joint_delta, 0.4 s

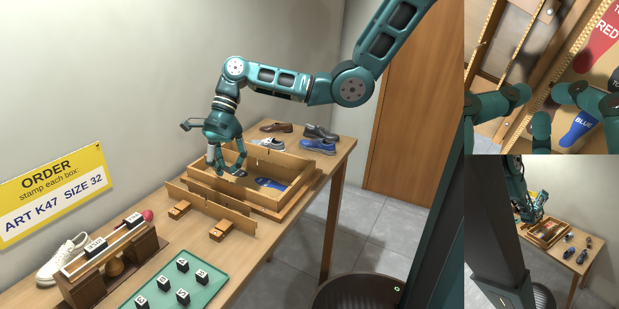R joints 0 19 84 37 -85 115, 513 65 926, 0 1 -100, -39 -92 -1, 22, tips 0 -19 152, 17 10 152, -17 10 152. Torso joints 813. Base. Camera 311 728 1356, 23 -84 -49, -97 -23 -6

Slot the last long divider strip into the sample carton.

R408566331484637514501i500500500m500500500 B500500500
